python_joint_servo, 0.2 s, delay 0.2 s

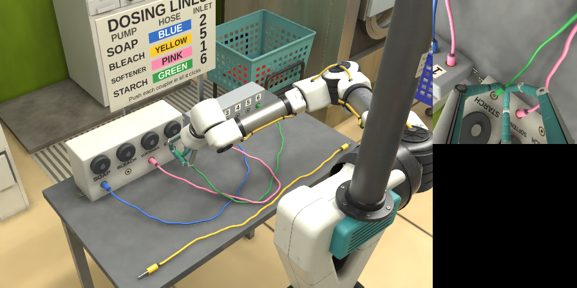R joints 81 35 -104 108 43 -69 -16, 674 -84 54, 52 0 -85, -19 98 -11, 7, tips 0 -15 198, 4 5 197, -5 7 198. Torso joints 429. Base. Camera -304 490 1024, 63 -46 -63, -59 -81 0
arm.servo_j([1.409, 0.614, -1.819, 1.885, 0.743, -1.206, -0.280])
arm.gripper.move(0.007)
arm.move_thumb(0.000, -0.015, 0.198)
arm.move_index(0.004, 0.005, 0.197)
arm.move_middle(-0.005, 0.007, 0.198)
torso.move(0.429)
base.move(0.000, 0.000, 0.000)

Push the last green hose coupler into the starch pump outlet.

arm.servo_j([1.410, 0.591, -1.812, 1.828, 0.762, -1.184, -0.310])
arm.gripper.move(0.012)
arm.move_thumb(0.000, 0.005, 0.191)
arm.move_index(-0.014, -0.008, 0.188)
arm.move_middle(0.015, -0.009, 0.187)
